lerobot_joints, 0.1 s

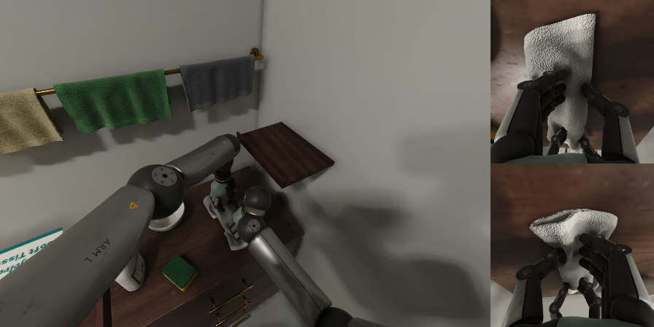R joints 13 -1 -32 100 52 -100 -133, 525 -54 31, 21 17 -96, -43 90 6, 21, tips 0 -20 145, 23 20 146, 0 18 147, -23 18 147. L joints 82 -16 -124 25 -69 23 -112, 647 1 35, 1 3 -100, 35 -94 -2, 23, tips 0 23 146, 23 -16 147, 0 -18 148, -23 -18 148. Torso joints 773. Base. Head -8 42. Camera 137 -12 706, 73 -10 -67, -14 -99 0
{"right_j1.pos": 13.3, "right_j2.pos": -1.0, "right_j3.pos": -31.7, "right_j4.pos": 100.2, "right_j5.pos": 51.7, "right_j6.pos": -100.1, "right_j7.pos": -133.4, "right_grip.pos": 16, "right_thumb_x.pos": 0.0, "right_thumb_y.pos": -20.4, "right_thumb_z.pos": 145.2, "right_index_x.pos": 23.0, "right_index_y.pos": 20.0, "right_index_z.pos": 146.4, "right_middle_x.pos": 0.0, "right_middle_y.pos": 18.0, "right_middle_z.pos": 147.1, "right_ring_x.pos": -23.0, "right_ring_y.pos": 17.7, "right_ring_z.pos": 147.3, "left_j1.pos": 81.7, "left_j2.pos": -15.9, "left_j3.pos": -124.0, "left_j4.pos": 24.5, "left_j5.pos": -68.9, "left_j6.pos": 23.1, "left_j7.pos": -112.0, "left_grip.pos": 19, "left_thumb_x.pos": 0.0, "left_thumb_y.pos": 23.5, "left_thumb_z.pos": 146.2, "left_index_x.pos": 23.0, "left_index_y.pos": -15.9, "left_index_z.pos": 147.4, "left_middle_x.pos": 0.0, "left_middle_y.pos": -17.6, "left_middle_z.pos": 147.5, "left_ring_x.pos": -23.0, "left_ring_y.pos": -18.4, "left_ring_z.pos": 147.5, "t1.pos": 772.7, "forward.pos": 0.0, "left.pos": 0.0, "turn_left.pos": 0.0, "pan.pos": -8.0, "tilt.pos": 41.9}

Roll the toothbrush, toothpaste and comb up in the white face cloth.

{"right_j1.pos": 13.3, "right_j2.pos": -1.0, "right_j3.pos": -31.7, "right_j4.pos": 100.1, "right_j5.pos": 51.7, "right_j6.pos": -100.0, "right_j7.pos": -133.5, "right_grip.pos": 2, "right_thumb_x.pos": 0.0, "right_thumb_y.pos": -15.5, "right_thumb_z.pos": 145.2, "right_index_x.pos": 23.0, "right_index_y.pos": 15.0, "right_index_z.pos": 146.4, "right_middle_x.pos": 0.0, "right_middle_y.pos": 12.1, "right_middle_z.pos": 146.1, "right_ring_x.pos": -23.0, "right_ring_y.pos": 10.6, "right_ring_z.pos": 146.3, "left_j1.pos": 81.5, "left_j2.pos": -16.1, "left_j3.pos": -124.4, "left_j4.pos": 24.2, "left_j5.pos": -68.7, "left_j6.pos": 23.4, "left_j7.pos": -112.0, "left_grip.pos": 5, "left_thumb_x.pos": 0.0, "left_thumb_y.pos": 20.7, "left_thumb_z.pos": 145.0, "left_index_x.pos": 23.0, "left_index_y.pos": -8.9, "left_index_z.pos": 146.4, "left_middle_x.pos": 0.0, "left_middle_y.pos": -10.6, "left_middle_z.pos": 146.5, "left_ring_x.pos": -23.0, "left_ring_y.pos": -11.4, "left_ring_z.pos": 146.5, "t1.pos": 772.5, "forward.pos": 0.0, "left.pos": 0.0, "turn_left.pos": 0.0, "pan.pos": -8.0, "tilt.pos": 41.9}
